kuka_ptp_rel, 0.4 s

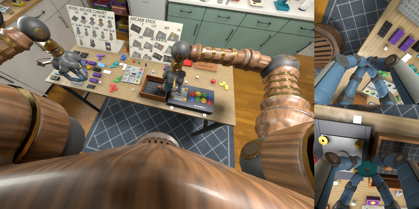R joints 36 78 -94 127 77 -93 47, 492 -39 919, 1 1 -100, 72 70 2, 38, tips 0 -28 178, 30 1 178, 0 30 179, -28 0 178. L joints 95 88 -89 126 89 -92 -79, 454 518 988, 0 0 -100, 35 94 0, 5, tips 0 12 178, 13 0 177, 0 -12 178, -11 0 178. Torso joints 296. Base. Camera 85 17 1520, 41 4 -91, 11 -99 1

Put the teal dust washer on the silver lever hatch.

R: PTP_REL {A1 8.07, A2 0.65, A3 -1.08, A4 3.22, A5 0.53, A6 0.39, A7 -5.51}
R: GRIP(23.6)
R: SET_middle({middle_x -1.1, middle_y -0.2, middle_z -0.2})
L: PTP_REL {A1 -0.01, A2 -0.07, A3 -0.10, A4 -0.13, A5 -0.08, A6 0.04, A7 -0.12}
L: GRIP(0.0)
